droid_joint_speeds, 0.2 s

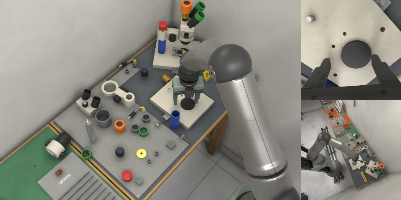R joints 14 41 -15 104 16 40 3, 491 -221 45, -4 3 -100, -68 -74 1, 72. Torso joints 505. Base. Camera 112 415 1118, 37 -42 -83, -74 -67 1

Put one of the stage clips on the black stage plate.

[-0.27, 0.07, 0.15, -0.40, -0.29, 0.79, -0.12, 0.35, 0.000, 0.000, 0.000, 0.00]
